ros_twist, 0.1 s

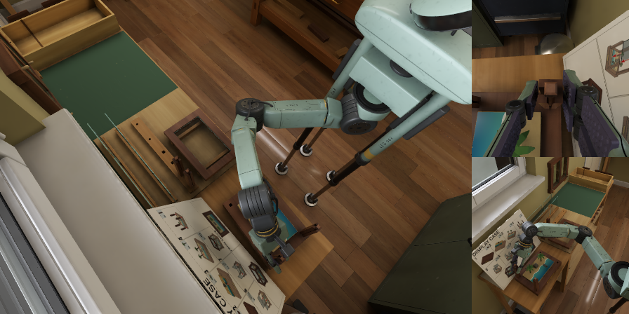R 734 164 135, 3 60 -80, 100 -5 0, 29. Base. Camera 878 69 894, -30 -27 -91, -76 64 7

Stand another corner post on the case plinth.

twist: {linear: {x: 0.000, y: 0.000, z: 0.000}, angular: {x: 0.00, y: 0.00, z: 0.00}}
gripper: {position: 0.038}
cmd_vel: {linear: {x: 0.000, y: 0.000}, angular: {z: 0.00}}
